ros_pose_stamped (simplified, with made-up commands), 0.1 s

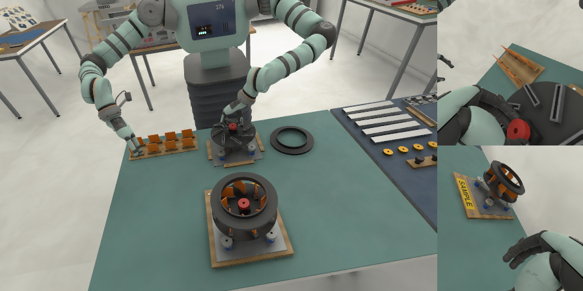R 529 -333 172, 0 0 -100, 87 49 0, 42, tips 13 12 104, 20 66 105, 6 67 105. L 416 4 113, 0 0 -100, 2 100 0, 22, tips 13 -22 104, 20 -57 105, 5 -57 105. Base. Camera 1099 -88 644, -74 3 -67, 13 99 -10
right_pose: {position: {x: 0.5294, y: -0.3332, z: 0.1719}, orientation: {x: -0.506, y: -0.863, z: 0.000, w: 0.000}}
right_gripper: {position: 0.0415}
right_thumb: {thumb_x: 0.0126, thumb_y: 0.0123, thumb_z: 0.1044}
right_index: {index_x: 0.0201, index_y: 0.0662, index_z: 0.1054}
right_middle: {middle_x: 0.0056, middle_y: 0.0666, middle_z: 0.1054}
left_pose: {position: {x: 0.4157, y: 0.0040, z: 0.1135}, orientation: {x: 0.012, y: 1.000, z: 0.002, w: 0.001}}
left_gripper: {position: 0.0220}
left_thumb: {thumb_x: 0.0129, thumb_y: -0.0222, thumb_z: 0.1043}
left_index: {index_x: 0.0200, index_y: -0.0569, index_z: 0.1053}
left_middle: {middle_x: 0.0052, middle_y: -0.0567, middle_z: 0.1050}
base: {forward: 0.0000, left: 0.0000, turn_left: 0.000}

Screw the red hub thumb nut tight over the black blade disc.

right_pose: {position: {x: 0.5293, y: -0.3336, z: 0.1718}, orientation: {x: -0.506, y: -0.863, z: 0.000, w: 0.000}}
right_gripper: {position: 0.0414}
right_thumb: {thumb_x: 0.0128, thumb_y: 0.0124, thumb_z: 0.1044}
right_index: {index_x: 0.0198, index_y: 0.0665, index_z: 0.1054}
right_middle: {middle_x: 0.0055, middle_y: 0.0664, middle_z: 0.1053}
left_pose: {position: {x: 0.4159, y: 0.0033, z: 0.1140}, orientation: {x: 0.215, y: 0.977, z: 0.002, w: 0.001}}
left_gripper: {position: 0.0070}
left_thumb: {thumb_x: 0.0141, thumb_y: -0.0403, thumb_z: 0.0979}
left_index: {index_x: 0.0190, index_y: -0.0459, index_z: 0.1023}
left_middle: {middle_x: 0.0052, middle_y: -0.0467, middle_z: 0.1020}
base: {forward: 0.0000, left: -0.0001, turn_left: 0.000}
